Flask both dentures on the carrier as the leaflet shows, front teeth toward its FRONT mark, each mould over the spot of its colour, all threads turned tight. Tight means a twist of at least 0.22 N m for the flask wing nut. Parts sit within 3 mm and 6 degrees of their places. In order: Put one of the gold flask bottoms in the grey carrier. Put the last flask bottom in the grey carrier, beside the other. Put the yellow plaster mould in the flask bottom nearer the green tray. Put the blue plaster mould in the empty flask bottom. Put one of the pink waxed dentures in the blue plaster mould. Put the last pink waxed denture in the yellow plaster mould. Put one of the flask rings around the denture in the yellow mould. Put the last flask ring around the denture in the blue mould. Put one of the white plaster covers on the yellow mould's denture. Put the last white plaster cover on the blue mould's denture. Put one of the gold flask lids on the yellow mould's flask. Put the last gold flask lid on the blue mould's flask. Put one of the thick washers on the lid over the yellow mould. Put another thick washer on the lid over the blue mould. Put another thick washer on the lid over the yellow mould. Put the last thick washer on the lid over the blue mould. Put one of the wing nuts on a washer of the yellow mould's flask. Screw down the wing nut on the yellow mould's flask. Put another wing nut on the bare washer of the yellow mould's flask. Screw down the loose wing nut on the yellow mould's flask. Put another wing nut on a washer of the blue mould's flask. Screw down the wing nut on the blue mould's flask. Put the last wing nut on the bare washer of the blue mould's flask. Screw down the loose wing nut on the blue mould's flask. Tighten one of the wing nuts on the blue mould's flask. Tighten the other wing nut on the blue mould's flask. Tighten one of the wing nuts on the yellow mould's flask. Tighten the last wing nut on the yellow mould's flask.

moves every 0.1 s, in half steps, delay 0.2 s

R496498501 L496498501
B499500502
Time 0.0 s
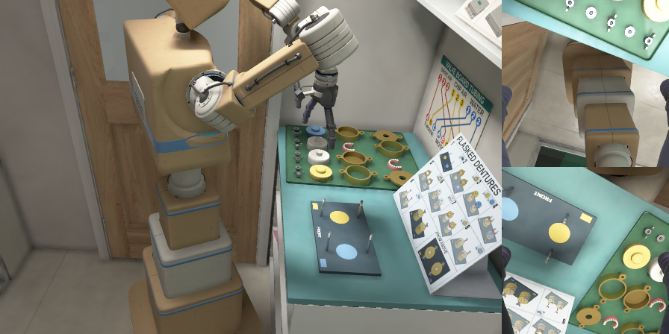C535 R555643510500600500462500592126t500426646i500574647e542561458 L541654591500600500538500408126t500575646i500426647e493567616

B497500509
R496496501 B495500518
B492499527
B490499536
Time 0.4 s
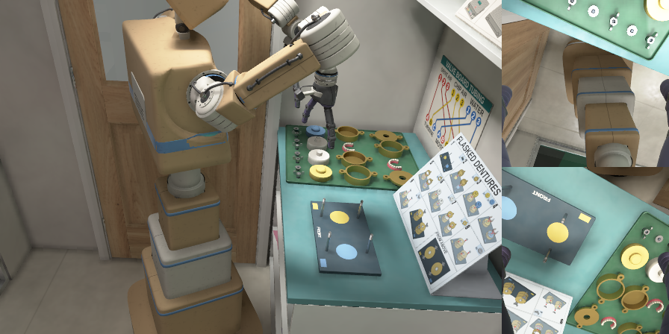C535 R555643512500600500459500591126t500426646i500574647e543561460 L539654593500600500541500409126t500575646i500426647e489567617

B487499545
B484499553
B482498560
B481498566
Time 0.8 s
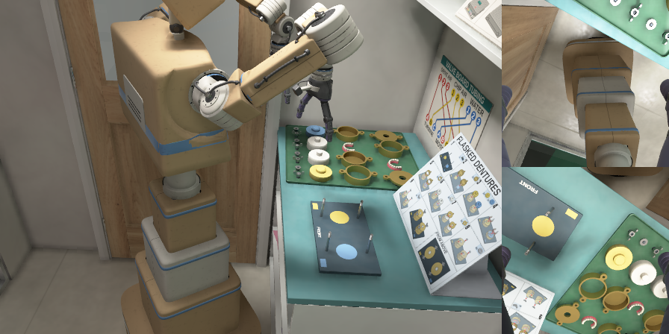C535 R553643523500600500448500586126t500426646i500574647e547561469 L526654600500600500552500415126t500575646i500426647e474567618

B479498573
B478498577
B476497580
B475497583
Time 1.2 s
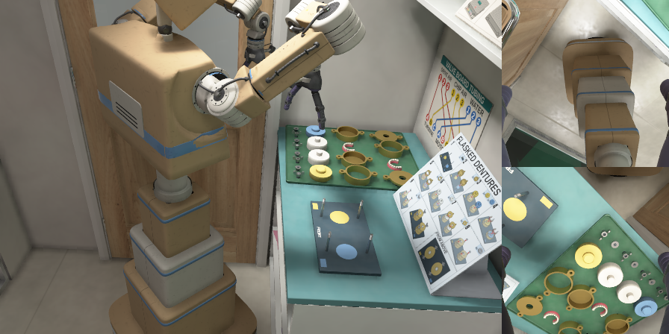C535 R547643536500600500434500575126t500426646i500574647e551561480 L507654608500600500566500425126t500575646i500426647e456567616

B475497584
B475497585
B475497585
B476497583
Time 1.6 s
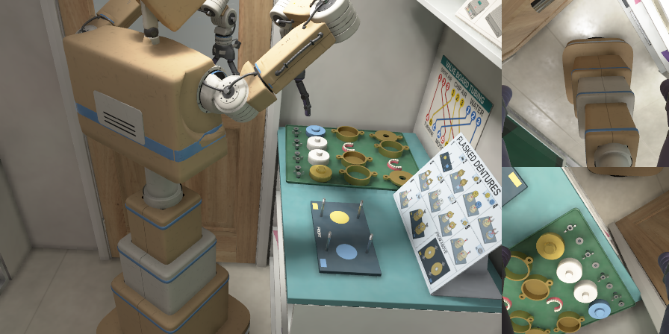C535 R535643552500600500418500557126t500426646i500574647e552561499 L479654613500600500582500443126t500575646i500426647e428567609

B477497580
B478498576
B479498572
B480498566
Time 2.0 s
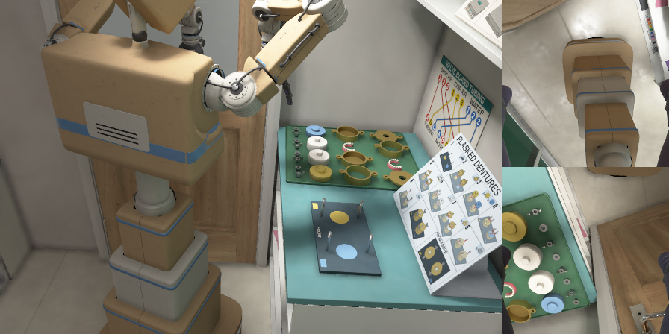C535 R520643565500600500407500536126t500426646i500574647e550561518 L451654611500600500594500465126t500575646i500426647e403567594

B482498561
B484498554
B486499547
B489499538
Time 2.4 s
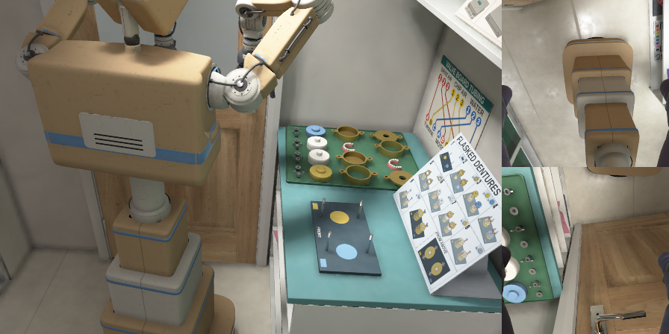C535 R506643573500600500402500517126t500426646i500574647e544561532 L430654604500600500599500483126t500575646i500426647e385567578

B492499528
B494500519
B497500510
B502501503
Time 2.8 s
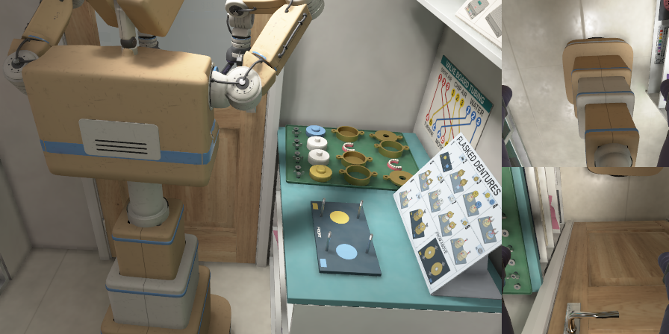C535 R498643576500600500400500507126t500426646i500574647e539561540 L420654599500600500600500493126t500575646i500426647e376567568

B511505500
B521511499
B529515499
B533517500
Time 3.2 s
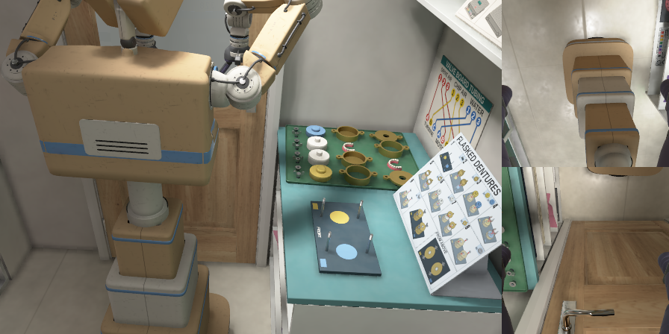C535 R497643578499600500400499506126t500426646i500574647e538561543 L418654601500600500600500494126t500575646i500426647e374567568

B534517500
B529515500
B522511500
B511506500
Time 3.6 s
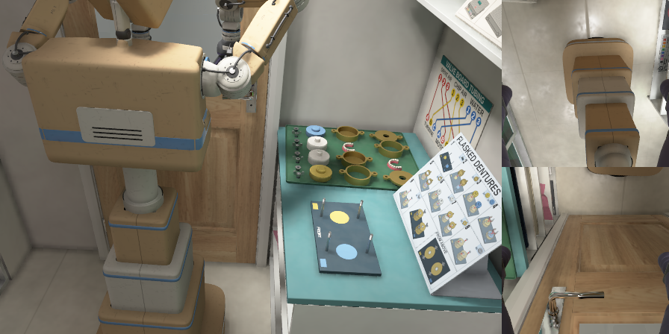C535 R490643593500600500400500506126t500426646i500574647e532561556 L411655616500600500600500494126t500575646i500426647e368567581

hold
hold
hold
hold
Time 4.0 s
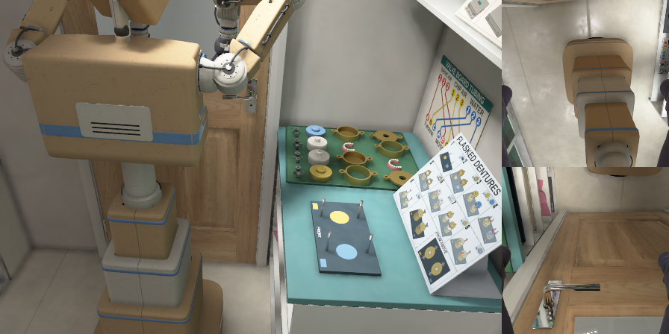C535 R488643596500600500400500506126t500426646i500574647e530561561 L409654619500600500600500494126t500575646i500426647e365567586

hold
hold
hold
hold
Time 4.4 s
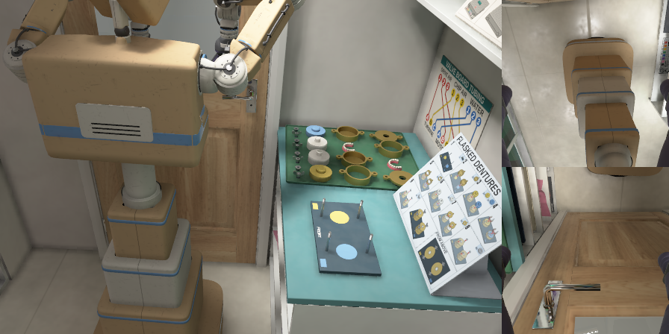C535 R488643597500600500400500506126t500426646i500574647e529561562 L409654620500600500600500494126t500575646i500426647e366567587

R497498497500500502500
R492502498499500506500
R486508497495498511500
R479512493494498517500e526534513
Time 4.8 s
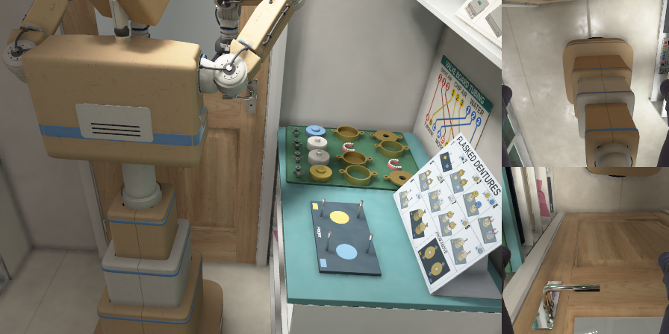C535 R488643597499600500400499506126t500426646i500574647e530561562 L409654619500600500600500494126t500575646i500426647e366567587

R475514492492498525500e537552516
R473516491492500531500e547562510
R475516494491502537500e553570503
R479514495492506541500e559582494
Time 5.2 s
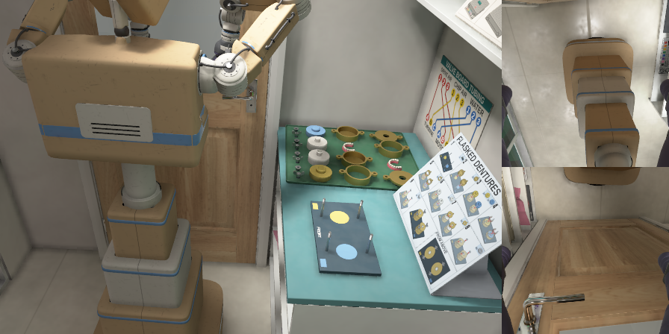C535 R484646596484599494401485505126t500426646i500574647e535568564 L409654620500600500600500494126t500575646i500426647e366567587

R488512497493510546500e562592483
R502512500493516546500e564596469
R520512503495522544500e560594451
R540514506498528541500e558590432
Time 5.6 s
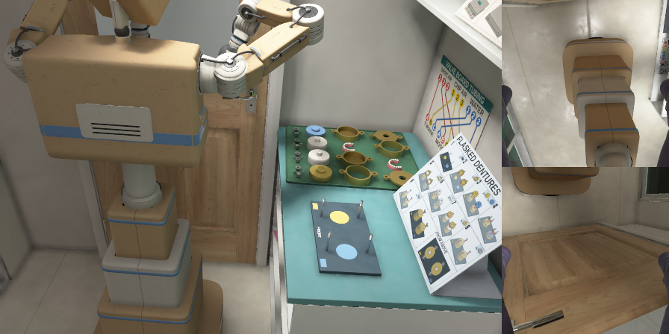C535 R480650595451587490413453514126t500426646i500574647e550589560 L410654620500600500600500494126t500575646i500426647e366567587

R563516505499534535500e552580416 L497498497
R584520501501538527500e543564402
R607522494503542519500e536544387
R624520484504544507500e525518385
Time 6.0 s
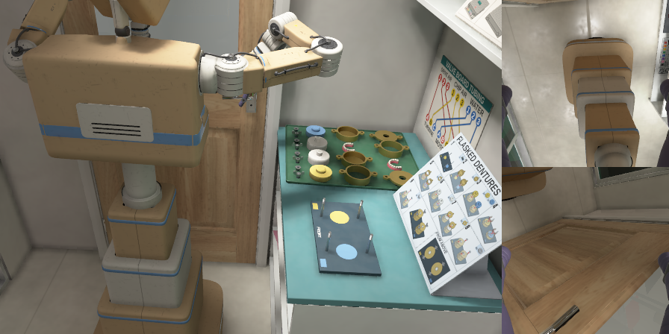C535 R490653597432573501431435530126t500426646i500574647e560603548 L410654620500600500600500494126t500575646i500426647e365567587

R637518470503544497500
R642514459501540486500e502474393
R648508451500536477500e494454410
R646500446497530470500e489442429
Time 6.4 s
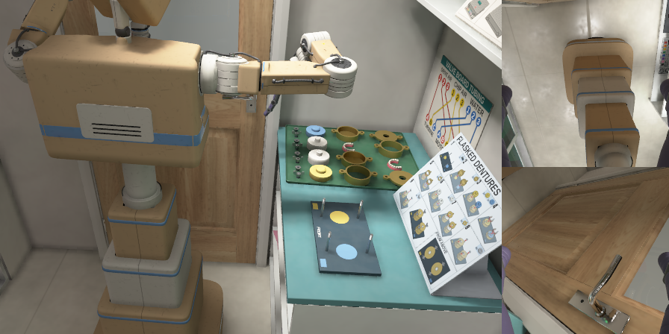C535 R517658594433570525446431548126t500426646i500574647e566607523 L410654619500600500600500494126t500575646i500426647e365567587

R639492438492524465500e484436449
R638488417484520459500e477424459
R629484388474516456500e470416464
R611478371467514459500e464414470
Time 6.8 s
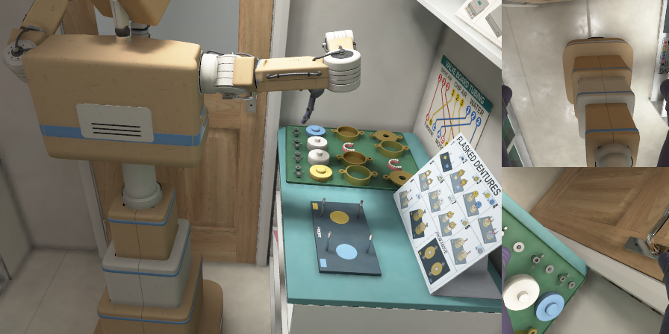C535 R549658582456583534444445561126t500426646i500574647e564596506 L410654620500600500600500494126t500575646i500426647e365567587

R588470370466512463500e460420478
R569466381467510467500e462430488
R550464399469508474500e468442498
R537464417474506479500e472450503
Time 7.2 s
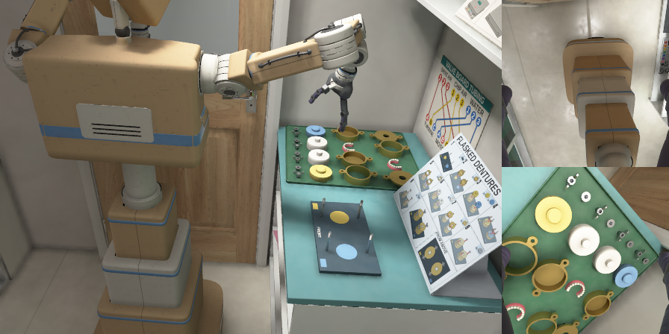C535 R572653557484597518439476575126t500426646i500574647e556578498 L409654619500600500600500494126t500575646i500426647e365567587

R526468436479504484500
R515478458486502490500
R504486476493502494500
hold
